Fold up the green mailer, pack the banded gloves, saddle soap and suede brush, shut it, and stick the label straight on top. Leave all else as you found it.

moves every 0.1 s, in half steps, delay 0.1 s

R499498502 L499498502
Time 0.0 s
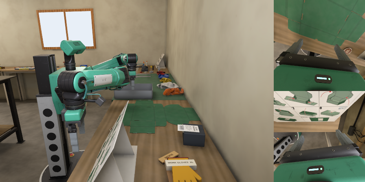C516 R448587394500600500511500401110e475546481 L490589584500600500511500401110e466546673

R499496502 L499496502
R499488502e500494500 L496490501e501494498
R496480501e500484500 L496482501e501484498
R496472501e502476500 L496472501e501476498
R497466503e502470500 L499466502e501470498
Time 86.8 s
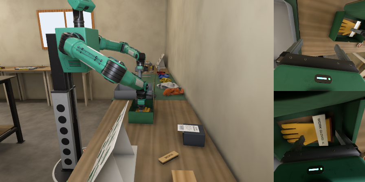C516 R507631560502599517489517402108e470538473 L505591643497597475490475404110e464522737

hold
R499454492e501472487
R495412485e496448471
R494398481e492442466
R487408475500500500489
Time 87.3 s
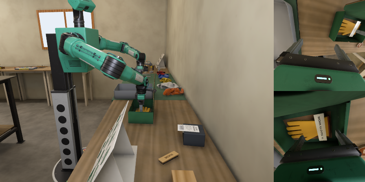C516 R506616557502599517489517402108e469529468 L505591643497597475490475404110e464522737

R465438454496500500500
R438472433494500501500
R422494420492500501500
R416504416490500502500
R417514418490500502500e429486446
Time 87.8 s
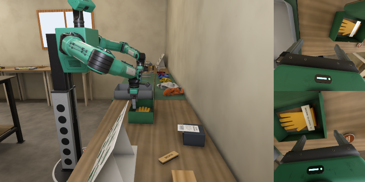C516 R493608541502599512489512401097e458523456 L505591643497597475490475404110e464522737

R419520419490500502500e430486454
R420524421490500502500
R420528421492500501500
R420534421492500501500
R427534427490500502500
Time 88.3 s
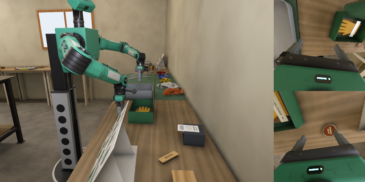C516 R469616517501600503489503401097e431520440 L505591643497597475490475404110e464522737

R454520454
hold
hold
R501500502
R498506501
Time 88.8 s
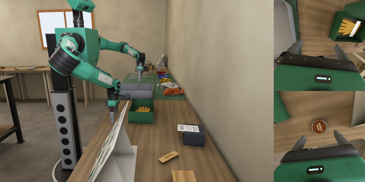C516 R464619511500600500488500401097e425519438 L506591643497597475490475404110e464522737

R498534501
R498564501e533526516
R500580500
R500578500
R498558501
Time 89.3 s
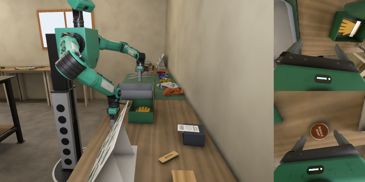C516 R464634511500600500488500401097e430525441 L506591643497597475490475404110e464522737

R498534501
R498514501
R497502499
hold
R498496501500500500460
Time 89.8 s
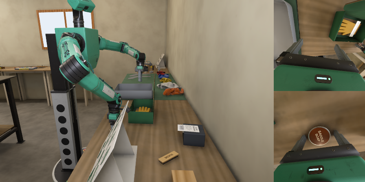C516 R464640511500600500488500401097e433529443 L505591643497597475490475404110e464522737

R498498501500500500460
R498498501500500500460
R498498501500500500460
R498498501500500500490
R498494501500500500490
R498484501500500500490
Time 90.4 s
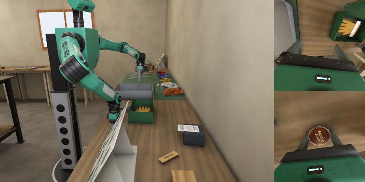C516 R464640511500600500488500401070e433529443 L505591643497597475490475404110e464522737

R500454500
R498422501e480462485
R498408501e475456482
R498414501e477462486
R498446501
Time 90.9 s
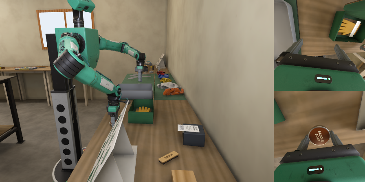C516 R464626511500600500488500401070e428522440 L505591643497597475490475404110e464522737

R498482501
hold
hold
hold
hold
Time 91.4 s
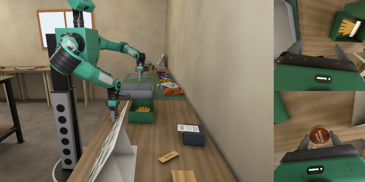C516 R464619511499600500488500401070e426519438 L506591643497597475490475404110e464522737

R497498503
hold
hold
hold
R522472536
R548448575
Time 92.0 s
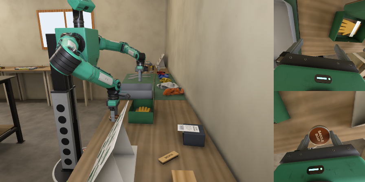C516 R464618512499600500488500401070e426519438 L505591643497597475490475404110e464522737

R560450594
R564466599e612512558
R565476600e613514569
R564484599e605516577
R563490599e598512582
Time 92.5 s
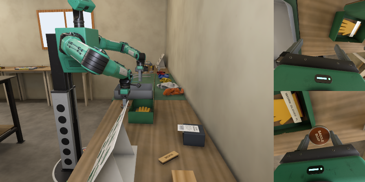C516 R481608538499600500488500401070e452522452 L506591643497597475490475404110e464522737

R565494600
R567496600
R565500600
R564502599e564516599
R564506597e558512599
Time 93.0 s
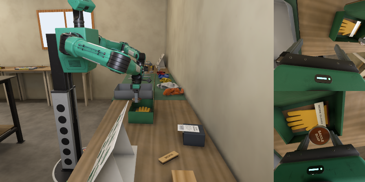C516 R501608569499600499488499401070e480528482 L506591643497597475490475404110e464522737

R559516590501500497500e545520594
R550530576e532526584
R530550544e514534557
R510568513e500538530
R498580496e492542517
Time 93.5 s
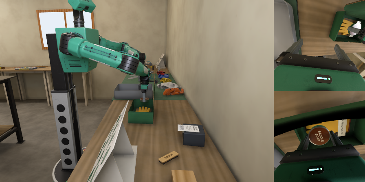C516 R513617586499600500488499401070e487533499 L506591644497597475490475404110e464522737

R498580494e490544517
R497560497
R497534497
R498514496
R497502497500500500519
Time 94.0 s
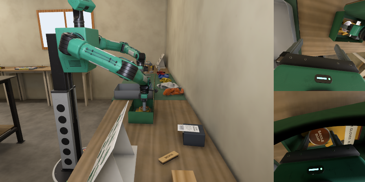C516 R512633585500600500488500401070e485542503 L506591644497597475490475404110e464522737

R497498499
hold
hold
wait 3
R498498496
R498496496
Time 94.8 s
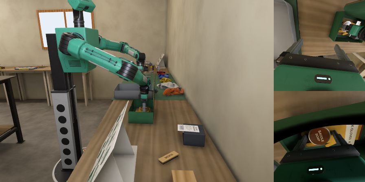C516 R512633585500600500488500401089e485542503 L506591643497597475490475404110e464522737

R498496496
hold
hold
hold
R500452500
R497406499e512452482
